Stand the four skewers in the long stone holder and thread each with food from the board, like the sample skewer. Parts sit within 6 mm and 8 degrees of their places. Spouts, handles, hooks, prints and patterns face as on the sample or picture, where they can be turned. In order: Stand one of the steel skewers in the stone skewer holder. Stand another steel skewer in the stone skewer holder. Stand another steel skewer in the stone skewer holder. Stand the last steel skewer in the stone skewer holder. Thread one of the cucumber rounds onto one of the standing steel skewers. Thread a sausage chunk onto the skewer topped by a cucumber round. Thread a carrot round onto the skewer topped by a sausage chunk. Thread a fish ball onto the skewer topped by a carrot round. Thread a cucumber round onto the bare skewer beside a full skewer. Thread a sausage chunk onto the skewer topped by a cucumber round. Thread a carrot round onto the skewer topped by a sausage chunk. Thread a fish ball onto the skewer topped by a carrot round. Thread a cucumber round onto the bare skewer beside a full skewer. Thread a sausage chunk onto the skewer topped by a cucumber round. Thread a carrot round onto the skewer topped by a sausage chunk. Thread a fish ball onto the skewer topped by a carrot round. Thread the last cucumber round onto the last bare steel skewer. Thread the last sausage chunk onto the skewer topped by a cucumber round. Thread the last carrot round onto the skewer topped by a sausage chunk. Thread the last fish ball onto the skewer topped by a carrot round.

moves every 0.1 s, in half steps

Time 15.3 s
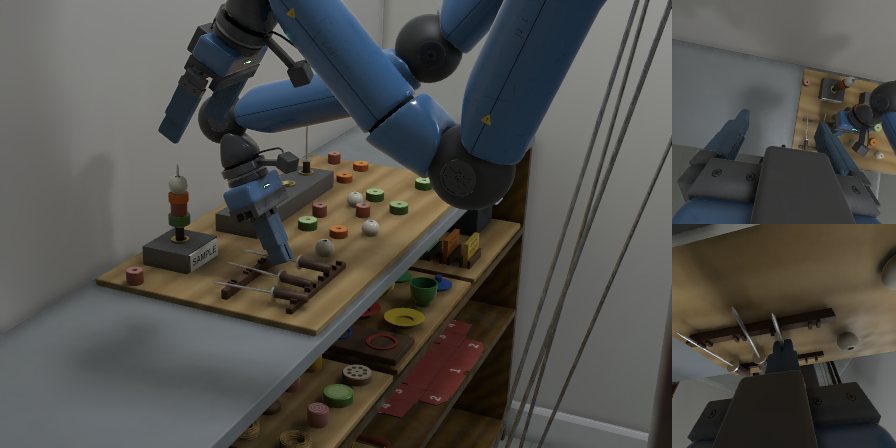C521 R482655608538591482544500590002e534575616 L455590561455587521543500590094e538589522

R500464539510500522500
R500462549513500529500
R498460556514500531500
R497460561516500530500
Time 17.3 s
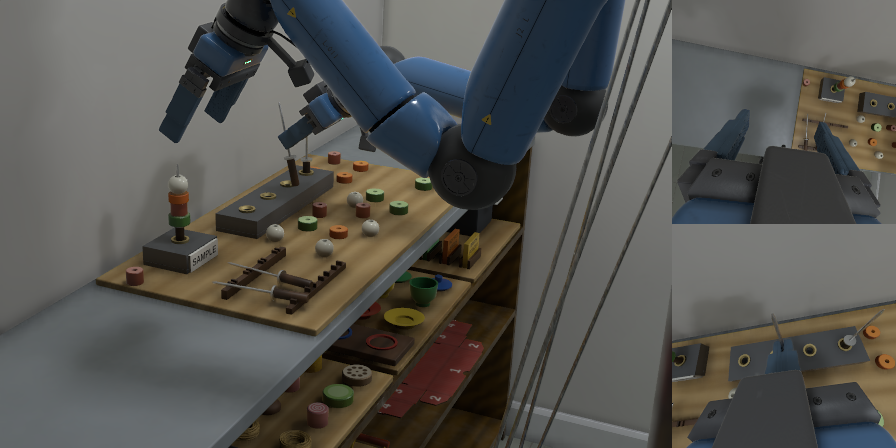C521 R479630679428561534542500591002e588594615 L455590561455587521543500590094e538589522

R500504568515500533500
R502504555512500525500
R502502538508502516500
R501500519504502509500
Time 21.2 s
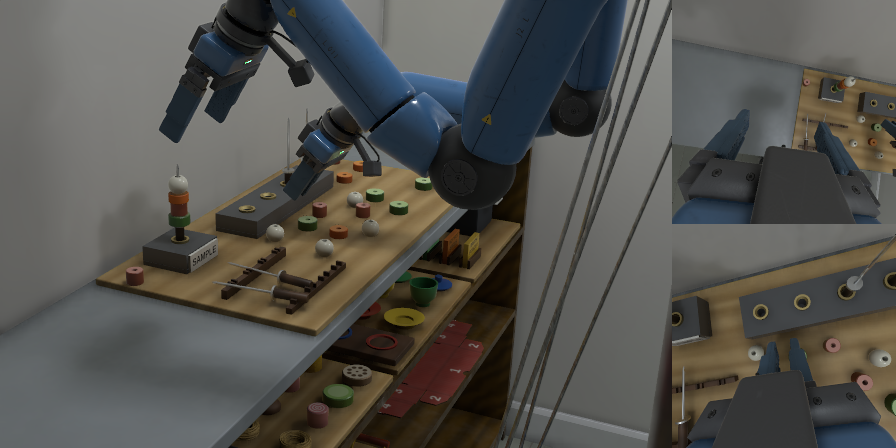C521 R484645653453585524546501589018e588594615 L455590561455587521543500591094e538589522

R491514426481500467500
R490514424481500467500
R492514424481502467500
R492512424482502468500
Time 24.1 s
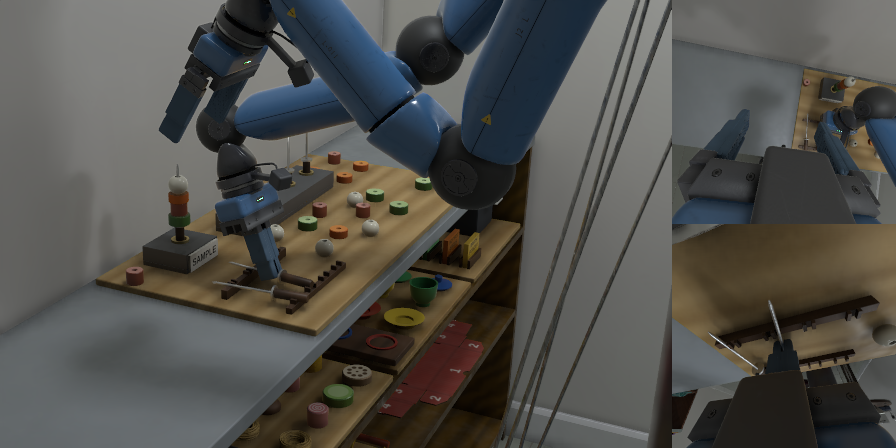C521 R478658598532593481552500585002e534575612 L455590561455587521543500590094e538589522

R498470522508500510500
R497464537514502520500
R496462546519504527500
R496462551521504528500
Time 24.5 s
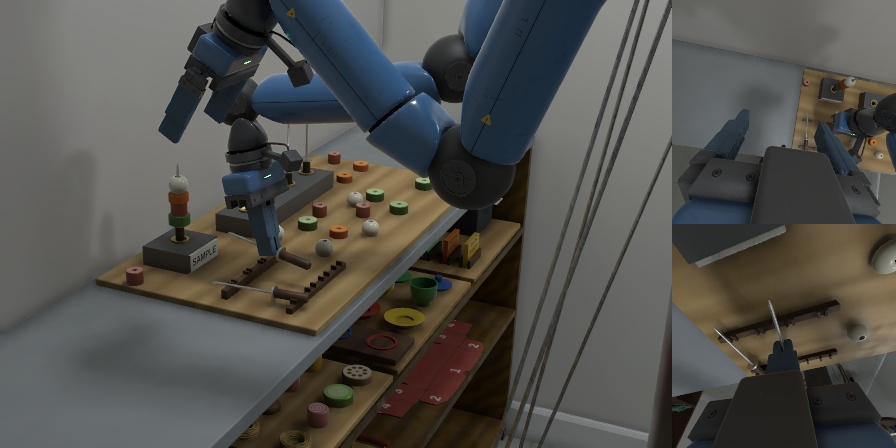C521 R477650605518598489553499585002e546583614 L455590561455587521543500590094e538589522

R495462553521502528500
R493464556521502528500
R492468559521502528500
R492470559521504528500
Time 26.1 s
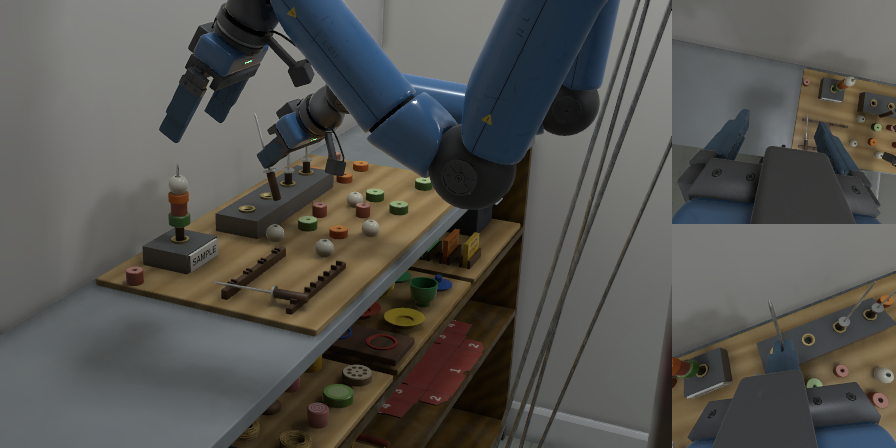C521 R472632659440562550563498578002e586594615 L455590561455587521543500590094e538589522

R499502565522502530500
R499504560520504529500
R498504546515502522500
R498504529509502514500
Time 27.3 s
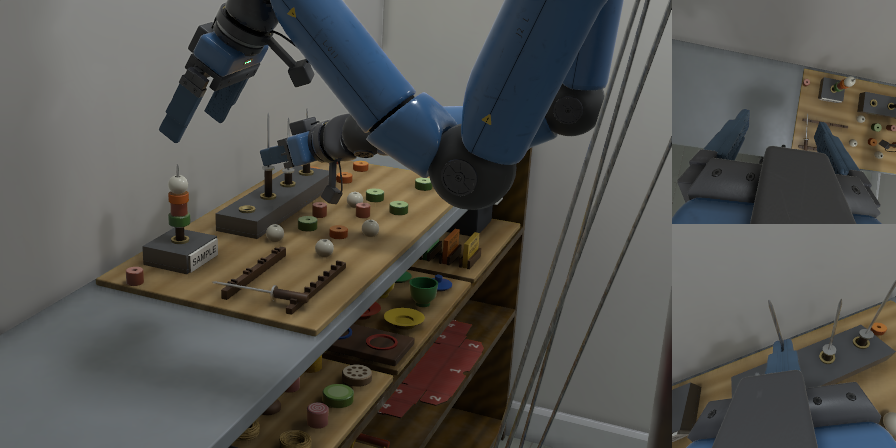C521 R471636673429537560565500576002e587594615 L455590561455587521543500590094e538589522

R500522500
R500526500
R502526499
R502522499
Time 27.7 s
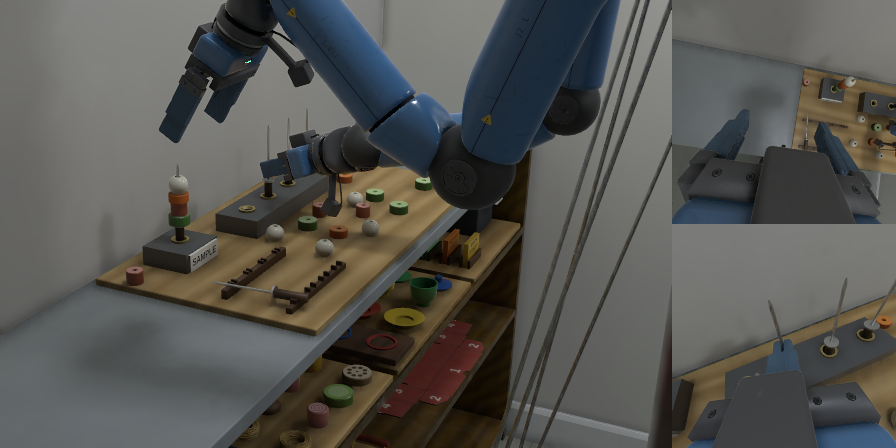C521 R472642673429537560565500576002e585594616 L455590561455587521543500590094e538589522

R500512500
hold
hold
R502502499499498498516
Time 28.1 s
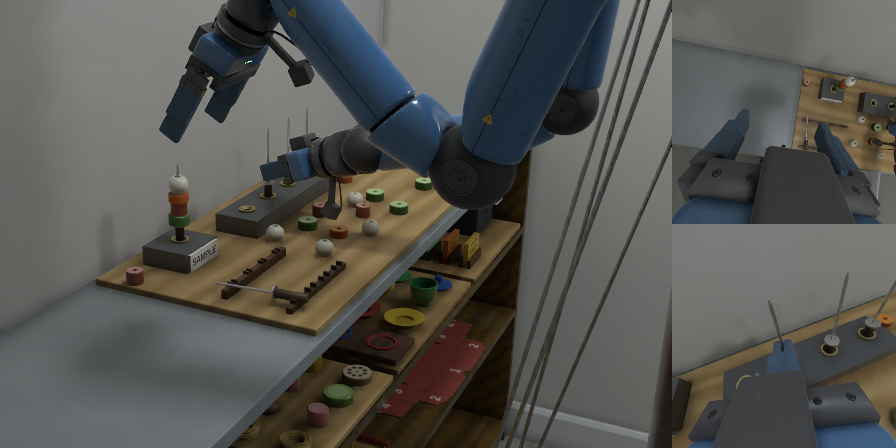C521 R471642673429537560565500576002e585594616 L455590561455587521543500590094e538589522

hold
R501502502500500500500
hold
R500498500
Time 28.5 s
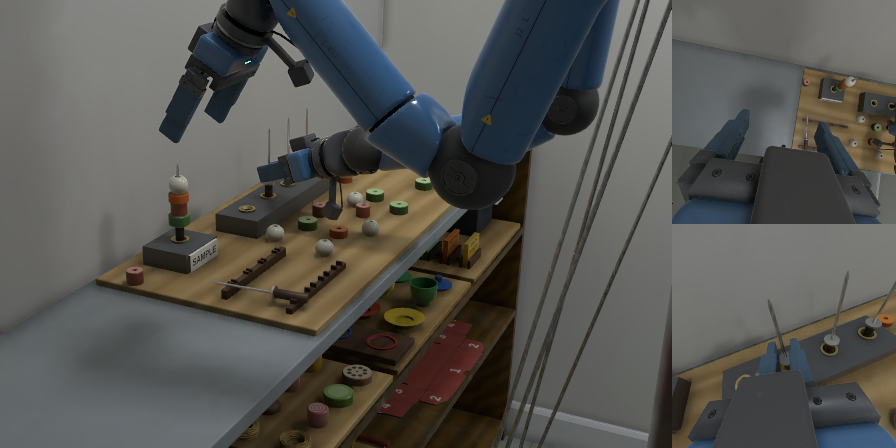C521 R471643674429537560564500577018e585594616 L455590561455587521543500590094e538589522

hold
hold
hold
hold
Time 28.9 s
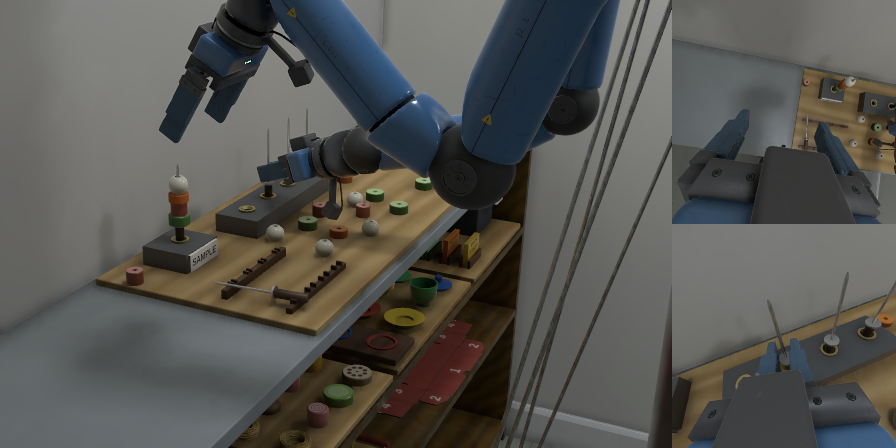C521 R471642673429537560564500577018e585594616 L455590561455587521543500590094e538589522

hold
hold
hold
hold
hold
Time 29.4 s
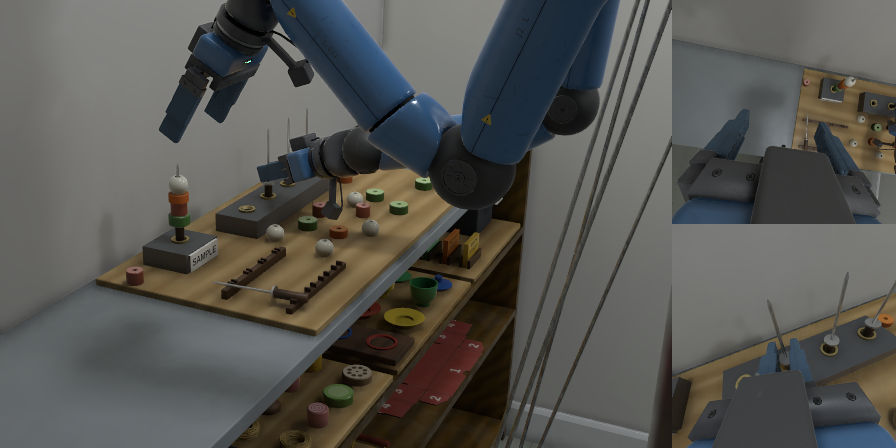C521 R471642673429537560564500577018e585594616 L455590561455587521543500590094e538589522

R509498490
R518496480499500498500
R517498466497500493500
R512502453493498488500
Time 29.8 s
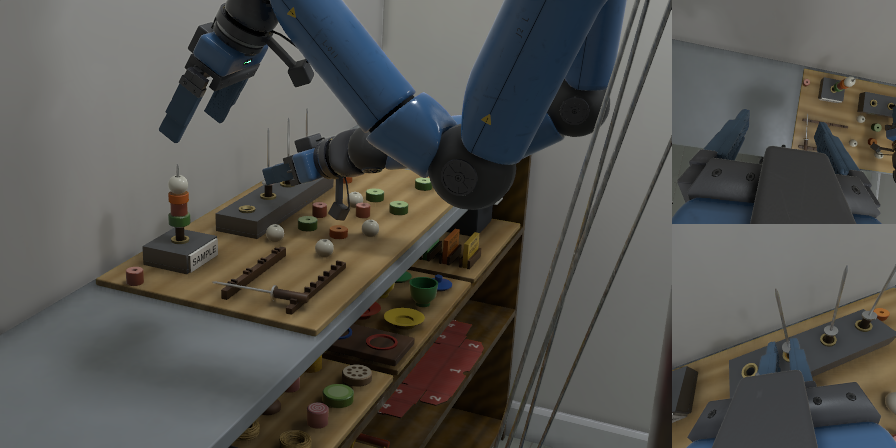C521 R474642668430541559564499577018e589594615 L455590561455587521543500590094e538589522

R507508444488496479500
R502512437483494472500
R496512433482492468500
R495514431482492468500
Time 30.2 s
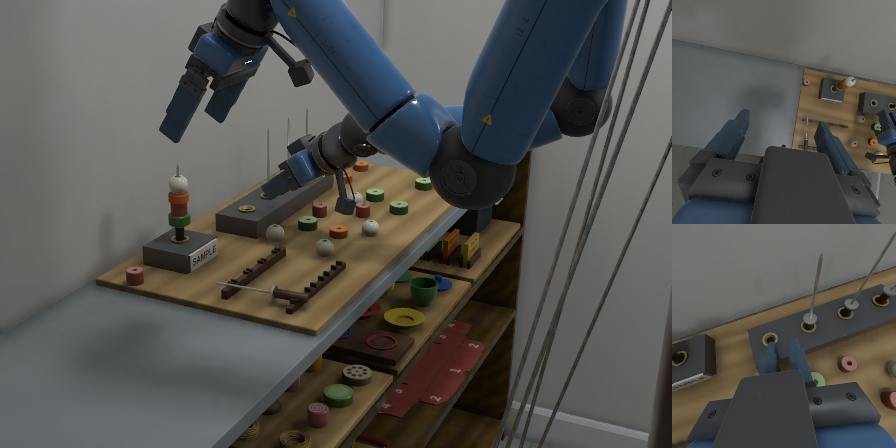C521 R475645653439562549560495580018e589594614 L455590561455587521543500591094e538589522

R494514429482494468500
R495512431482494468500
R495510431482492470500
R495510431482492470500
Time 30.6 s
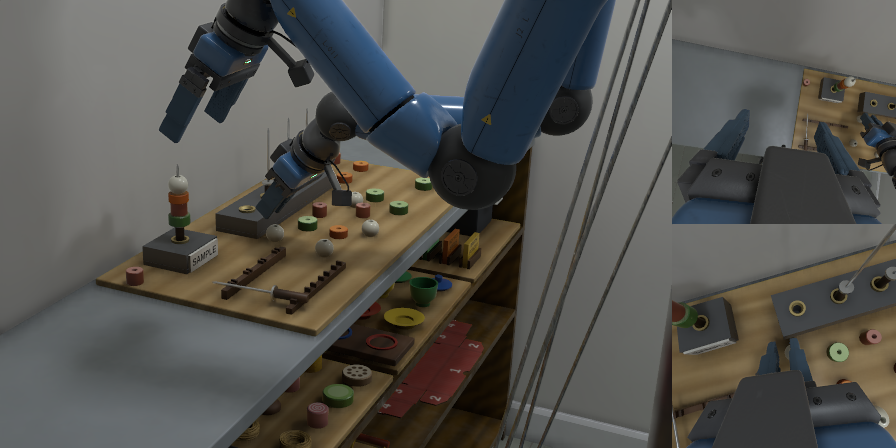C521 R474648638453581537554493584018e582594615 L455590561455587521543500591094e538589522

R497512430482494468500
R495510431482494468500
R495510431482494468500
R497508430480494469500
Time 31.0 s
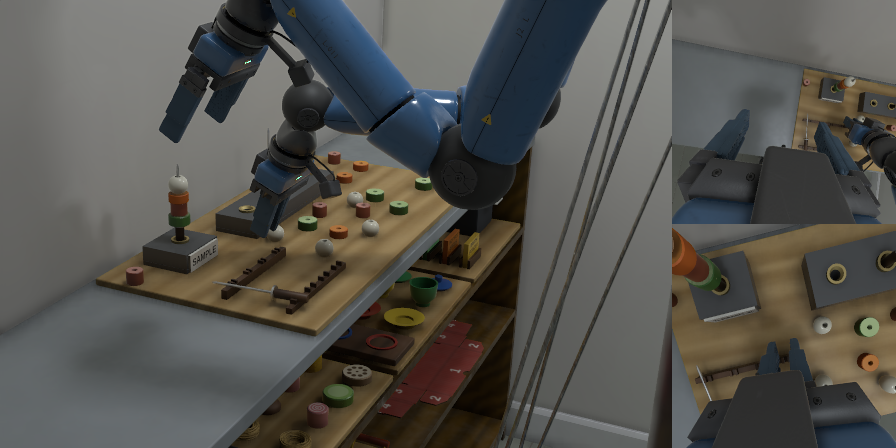C521 R473650622473594523548493588018e570592613 L455590561455587521543500591094e538589522

R499508430480494469500
R500508432482494468500
R498506432482494468500
R497506430482494468500
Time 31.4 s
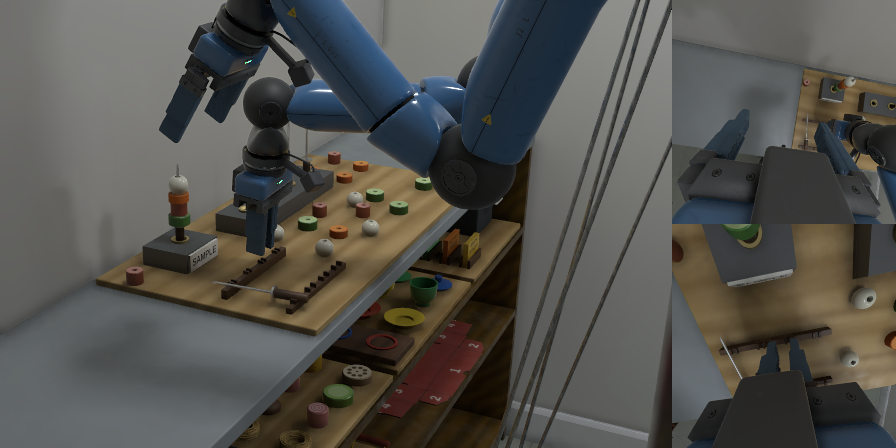C521 R473652606496600508542494591018e556588611 L455590561455587521543500591094e538589522

R497506430482492468500
R499506430482492470500
R500504432482494470500
R499502436482494470500
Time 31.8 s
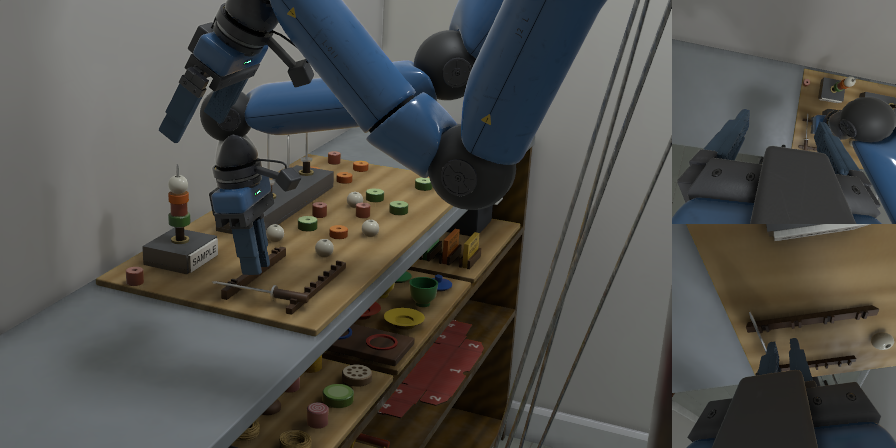C521 R473653591520598495536498593018e540579607 L455590561455587521543500591094e538589522

R498500449485496478500
R500500466491498486500
R502500484495498493500
hold
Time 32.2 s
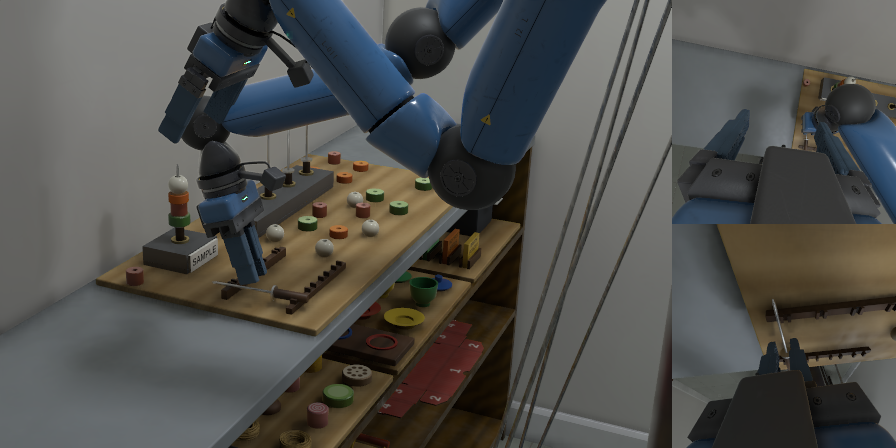C521 R472653584529595490534500594018e530571604 L455590561455587521543500590094e538589522

hold
hold
R500512500500502500500
R498524501500502500482
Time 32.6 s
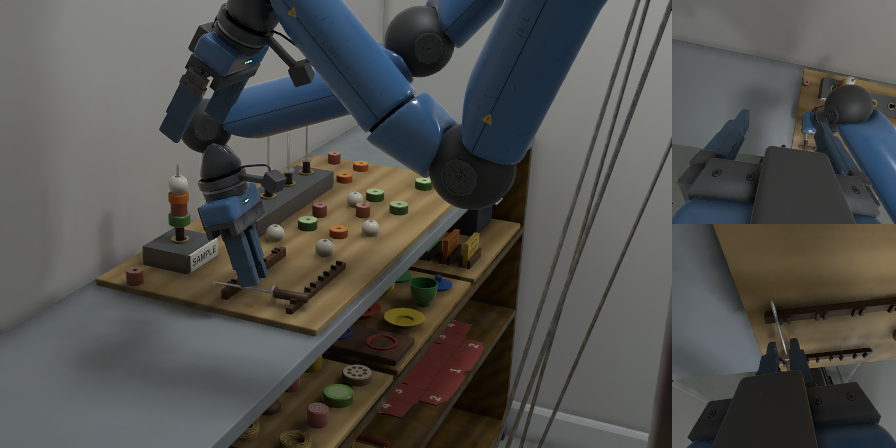C521 R473655585529595489535500594018e529570604 L455590561455587521543500590094e538589522

R498526501
R497524499
R500514500
hold
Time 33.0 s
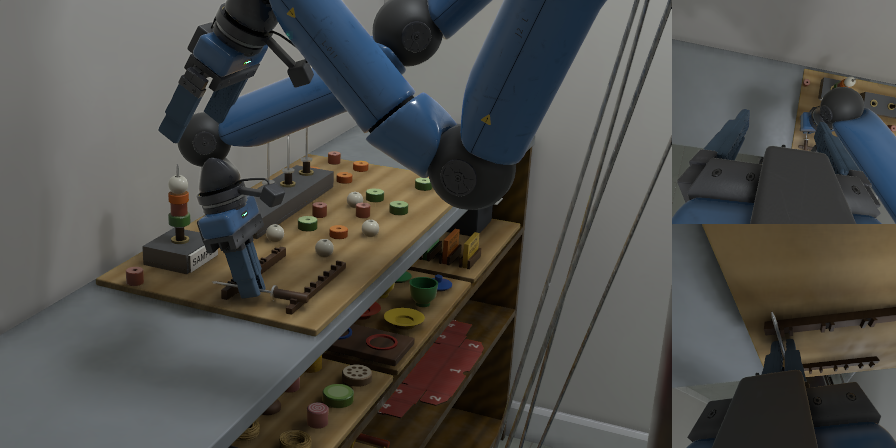C521 R472659585529595489535500594003e525566603 L455590561455587521543500591094e538589522

hold
hold
hold
hold
R501490504
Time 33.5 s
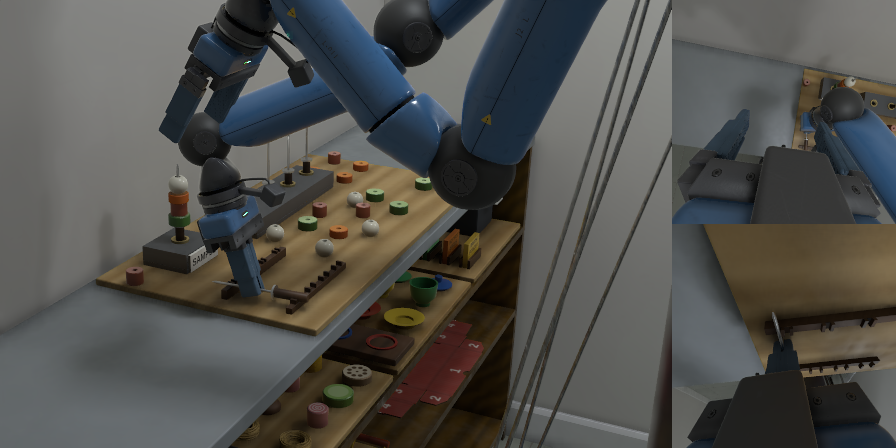C521 R472659585529595489534500594002e525567603 L455590561455587521543500591094e538589522

R500478511501502502500
R498474524502500512500
R496474534504496522500
R495474543506496528500
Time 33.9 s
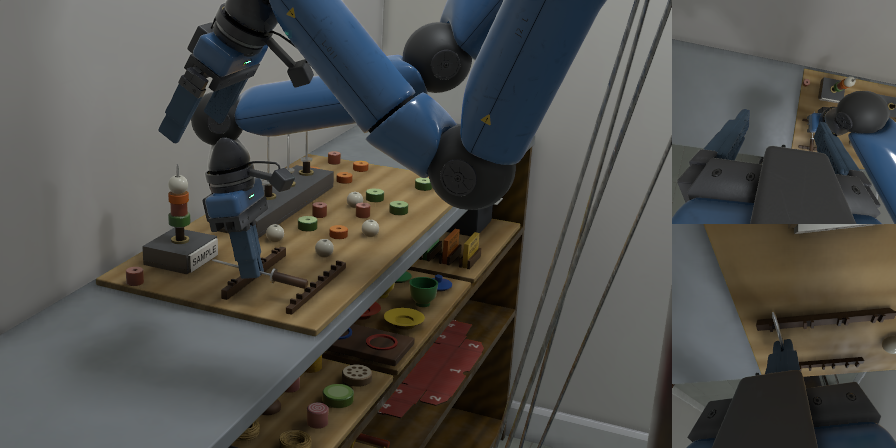C521 R471653590517598492533502594002e536576606 L455590561455587521543500590094e538589522

R493472550508496531500
R492472557509496535500
R490472559509496535500
R492472559509494535500
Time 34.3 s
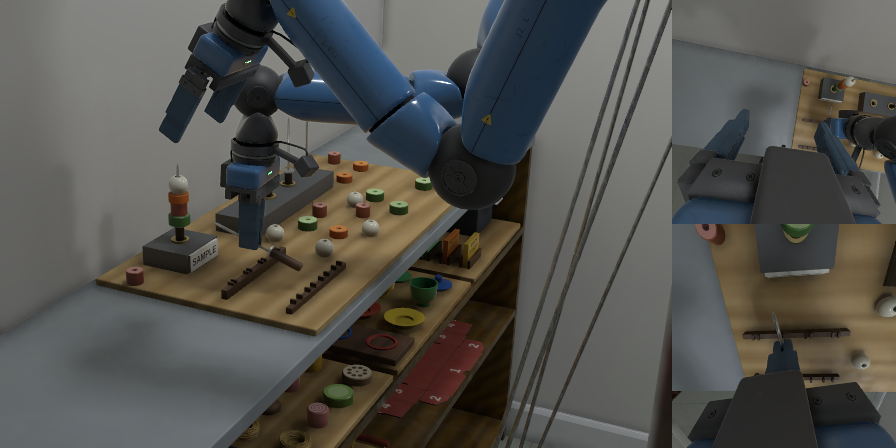C521 R469647603491600498529505595002e552586611 L455590561455587521543500590094e538589522

R492474557509494535500
R490474557509496535500
R490474559509496535500
R492474559509496535500
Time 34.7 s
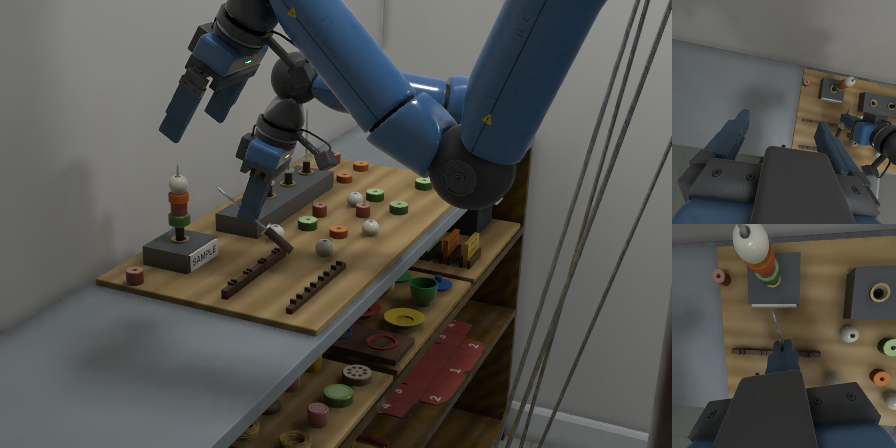C521 R467641616465594503524506597002e566591614 L455590561455587521543500590094e538589522

R492474559509496535500
R493476560509494535500
R493476560509496535500
R492476559509496535500
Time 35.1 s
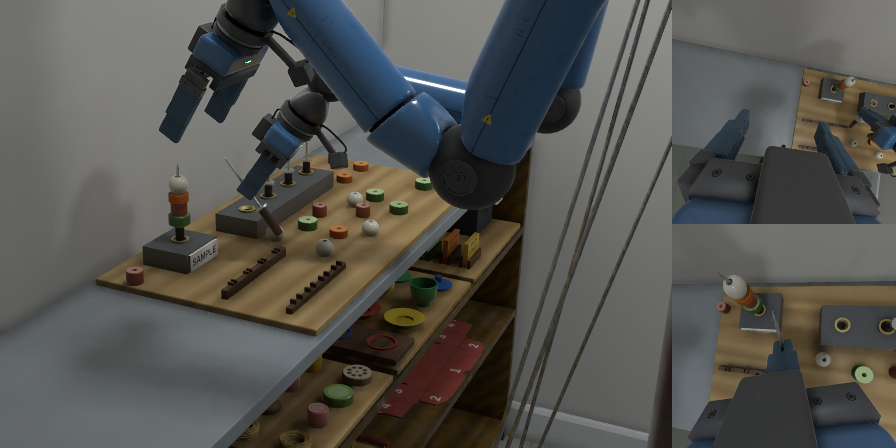C521 R466636629441580507519505598002e578593616 L455590561455587521543500590094e538589522

R492476559509496535500
R492478559507496536500
R493478560507494536500
R495480560509494535500
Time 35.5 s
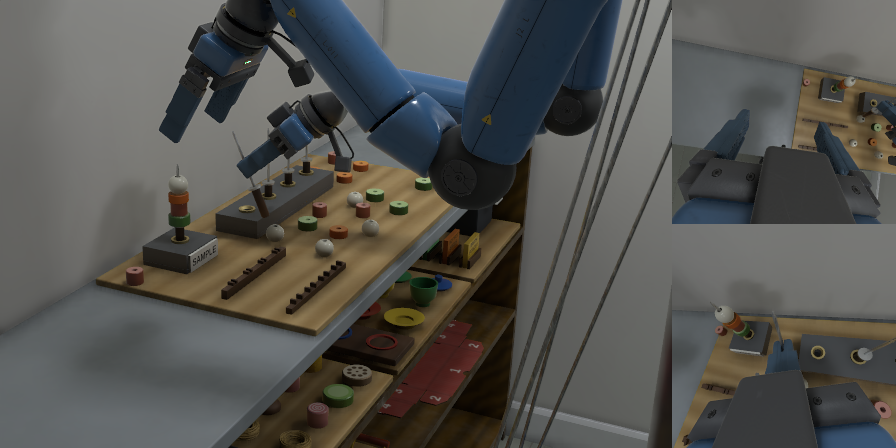C521 R464631643421561508514504599002e586594615 L455590561455587521543500590094e538589522

R496482557509496535500
R497484553507496536500
R495490549507496536500
R496500536509496529500
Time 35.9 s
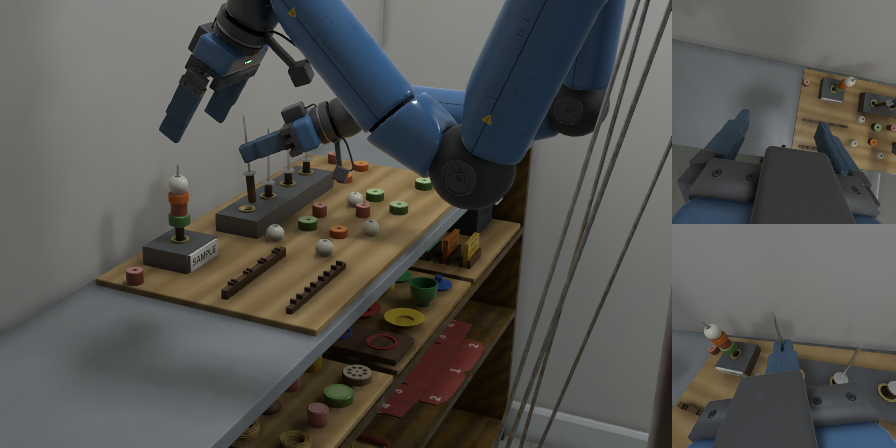C521 R463628654408537509510501600002e589594615 L455590561455587521543500590094e538589522

R498506518505498519500
R500506506502500510500
R501502502501500504500
hold
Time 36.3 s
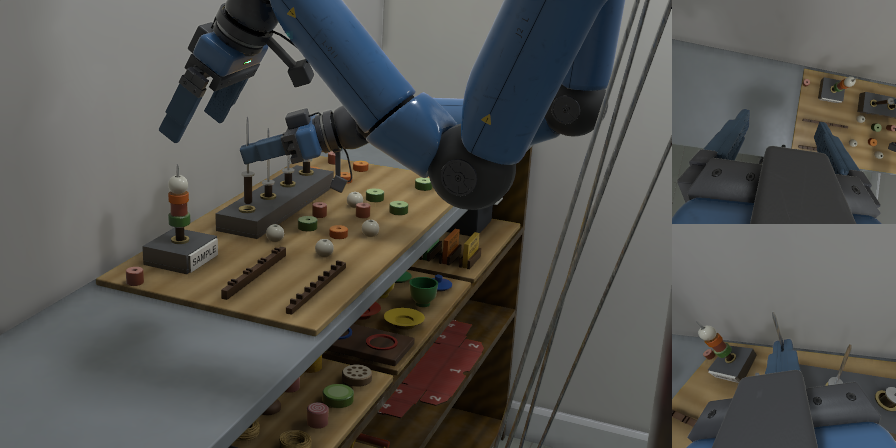C521 R463629656405531509509500600002e588594615 L455590561455587521543500590094e538589522

hold
hold
R499506498
R499514498
R499516498
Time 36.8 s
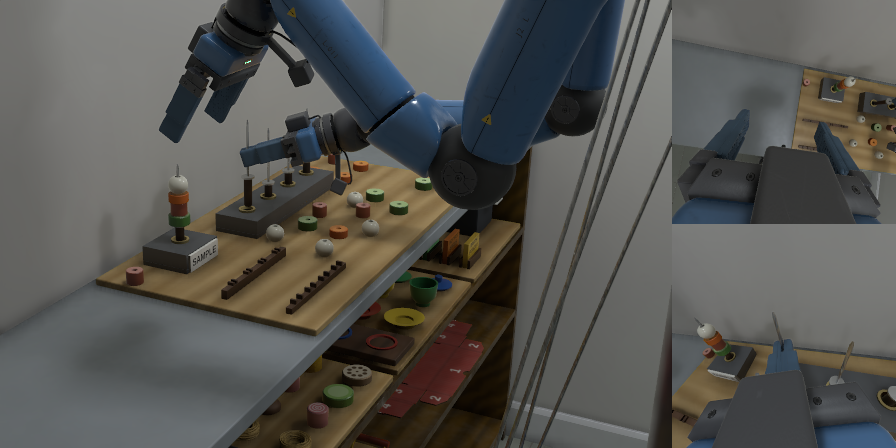C521 R463631656405531509509500600002e588594615 L455590561455587521543500590094e538589522

R500518500
R500522500
R500526500
R500526500
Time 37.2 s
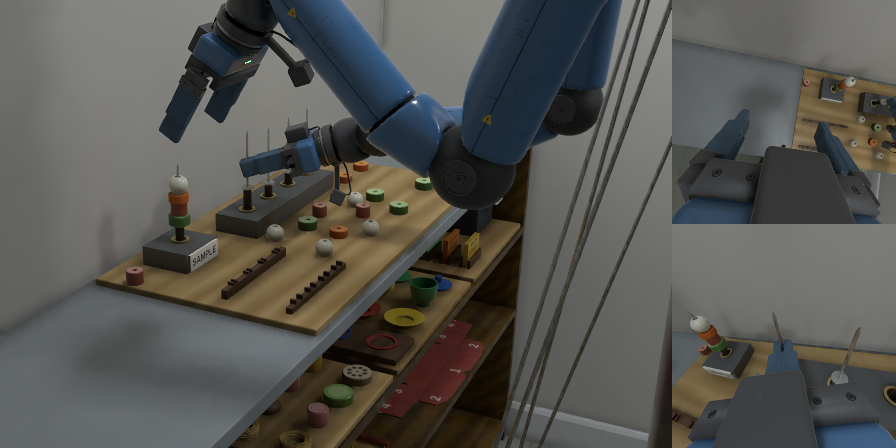C521 R463635656405531509509500600002e586594616 L455590561455587521543500590094e538589522

R500522500
R502512499
hold
hold
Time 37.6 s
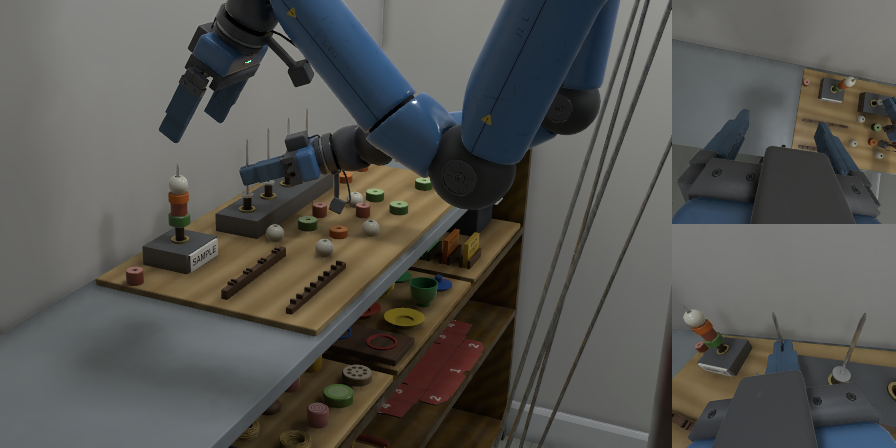C521 R463638655405530509509500600002e586594616 L455590561455587521543500590094e538589522

R500502500500500500516
hold
hold
hold
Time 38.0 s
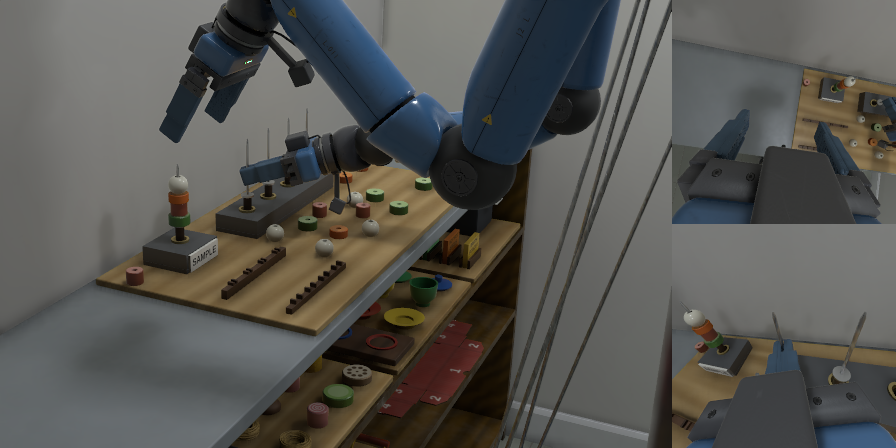C521 R463638655405530509509500600002e586594616 L455590561455587521543500590094e538589522

hold
hold
hold
hold
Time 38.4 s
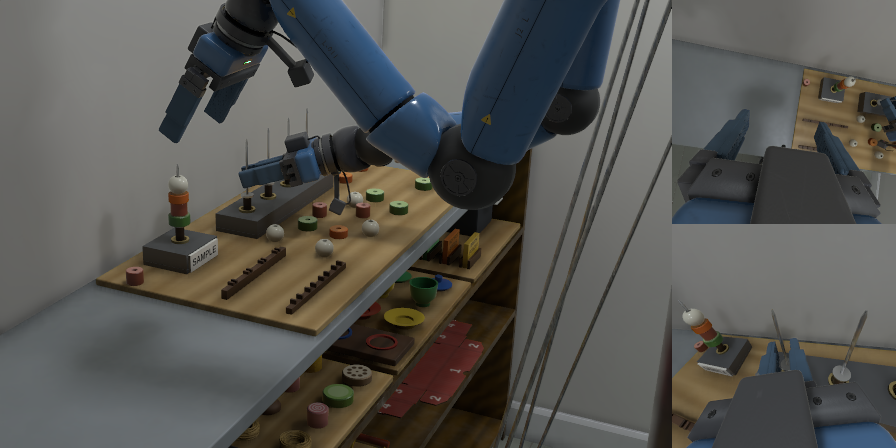C521 R463639656405531509509500600018e586594616 L455590561455587521543500590094e538589522

hold
R500486500
R500468500
R503442501
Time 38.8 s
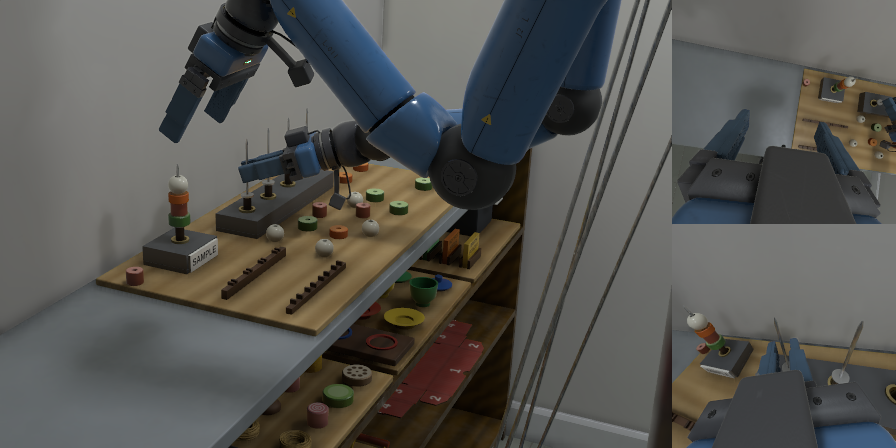C521 R463635656405530509509500600018e586594616 L455590561455587521543500590094e538589522

R505422502499500498526
R520424514499504496500
R539440528496510491500
R559468542494516483500
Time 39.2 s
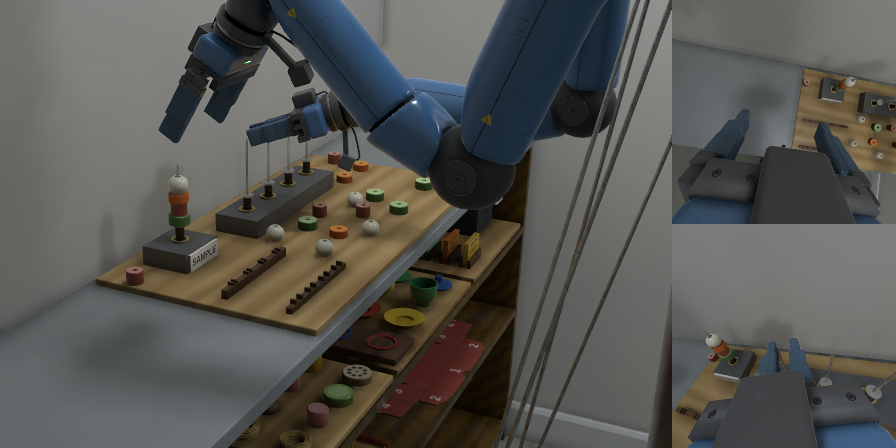C521 R466621658406533511511501599018e592594613 L455590561455587521543500590094e538589522

R572494554490522478500
R581510561489524476500
R588520563489524476500
R588526563490526474500
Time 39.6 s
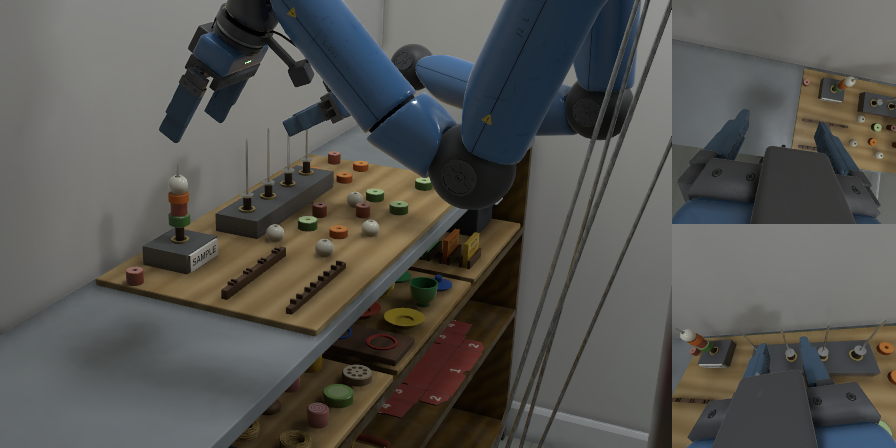C521 R485621672418551523530505595044e597594609 L455590561455587521543500590094e538589522

R588530563490526474500
R588534563489524476500
R587536561490520480500
R587540559494516483500
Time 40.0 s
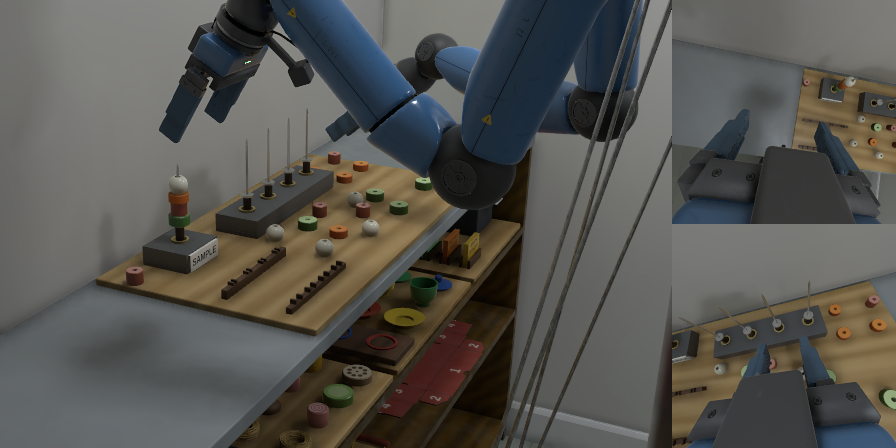C521 R505628686433567532547505588044e596593606 L455590561455587521543500590094e538589522

R584544558494514485500
R582548557495512487500
R581550555495512487500
R581550555495512487500
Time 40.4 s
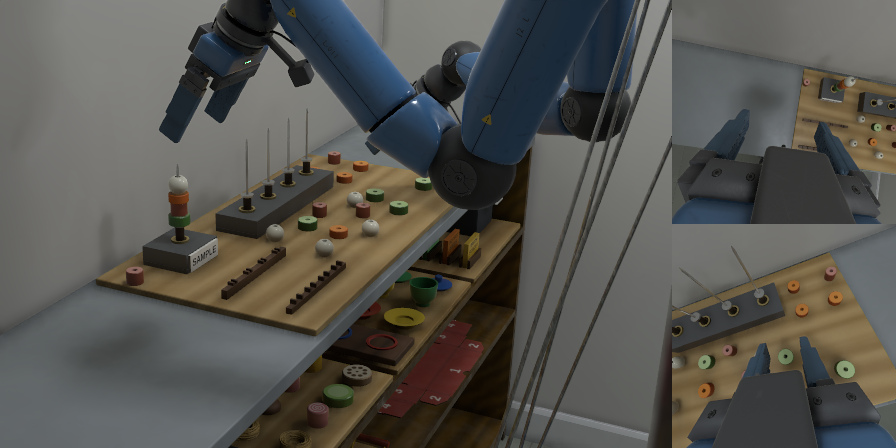C521 R523638698444575535556503582044e594594607 L455590561455587521543500590094e538589522

R579552556495510487500
R573552551496510489500
R565544546496510489500
R549532533498508490500
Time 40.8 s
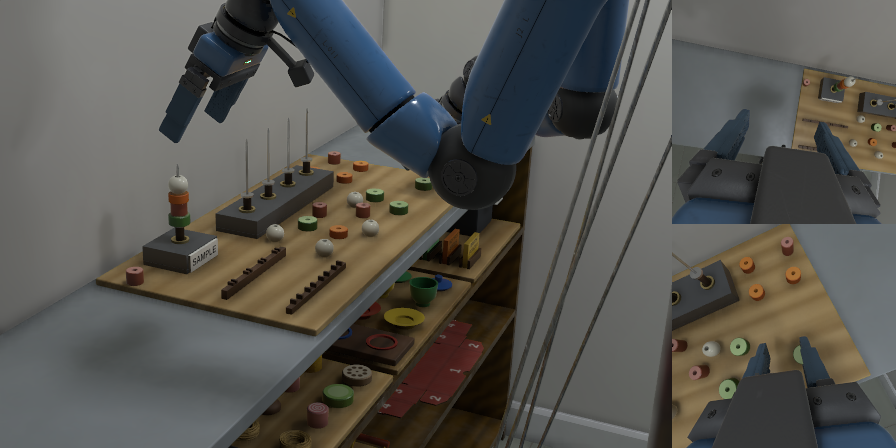C521 R538648708452580536562502578044e590594612 L455590561455587521543500590094e538589522

R529520521500504494500
R514510508499502498500
hold
hold
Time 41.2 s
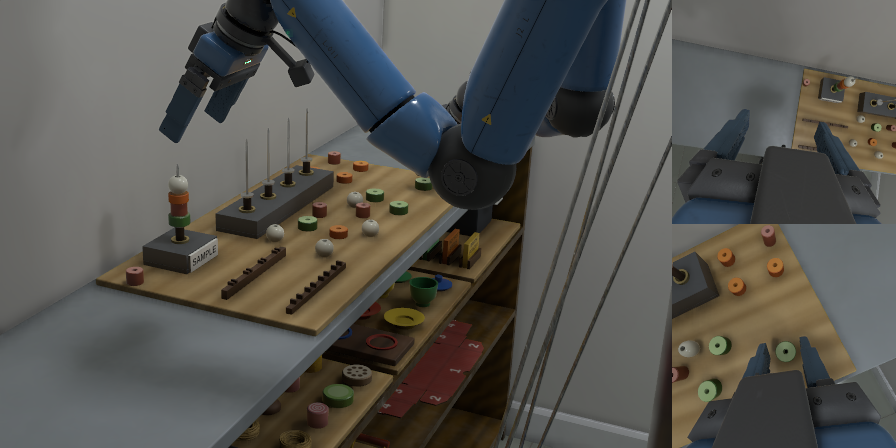C521 R544651712456582537564500576044e590594614 L455590561455587521543500590094e538589522

hold
R500506500
R501516502
R499524503
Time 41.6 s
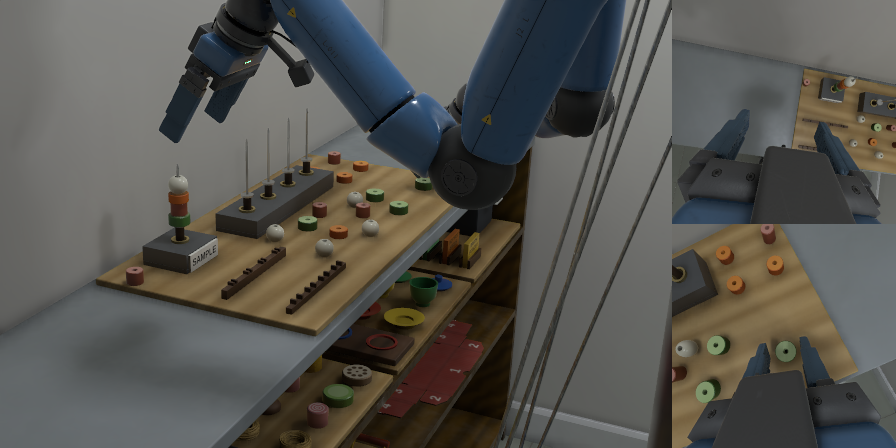C521 R544653712456582537564500576044e590594614 L455590561455587521543500590094e538589522

R498528501500500500484
R500524500
R500518500
hold
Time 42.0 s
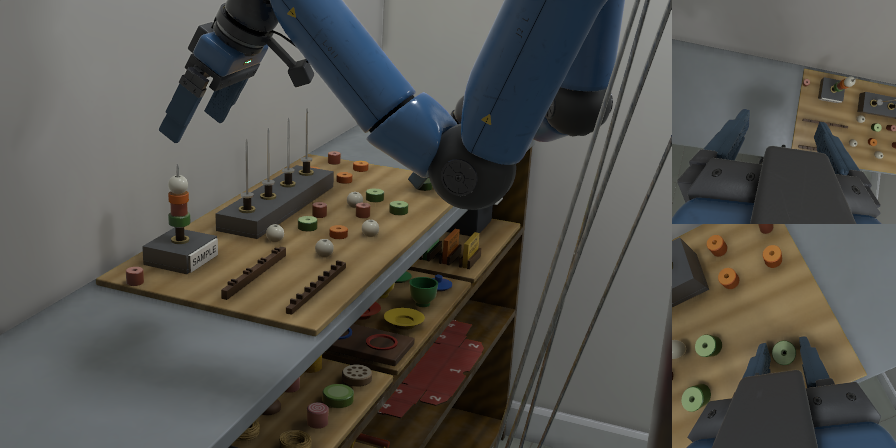C521 R544659713456582537565500576037e589594615 L455590561455587521543500590094e538589522

hold
hold
hold
hold
hold
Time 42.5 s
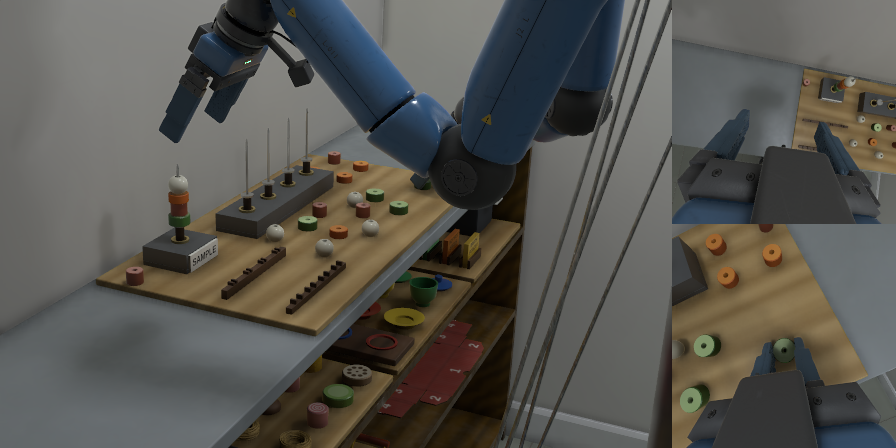C521 R543659713456582537564500576030e589594615 L455590561455587521543500590094e538589522

R500488500
R497470497
R476450494
R456436491
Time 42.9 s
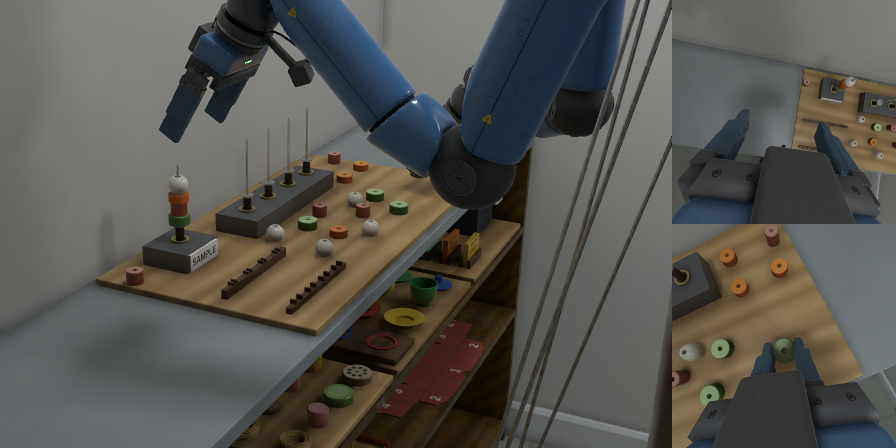C521 R540651712456582537565500576030e590594614 L455590561455587521543500590094e538589522

R436430488
R422432485
R417434484500500500500
R417436484
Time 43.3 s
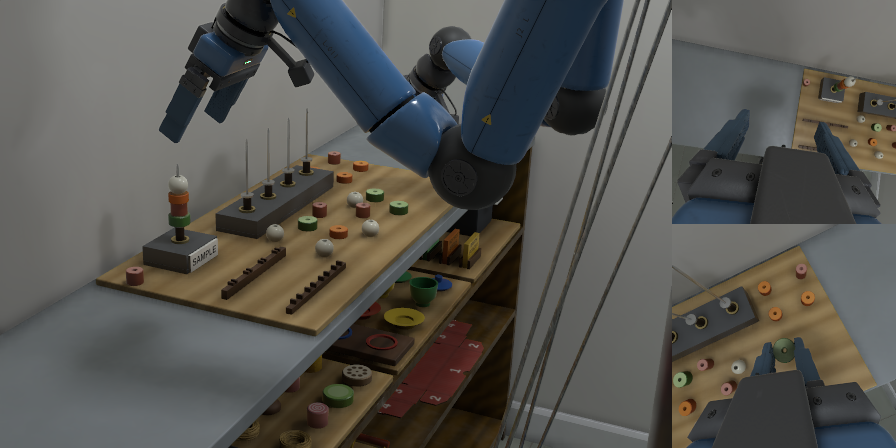C521 R523635708457582537565500576030e588594617 L455590561455587521543500591094e538589522

R417436484
R416438483
R413438486
R413442490
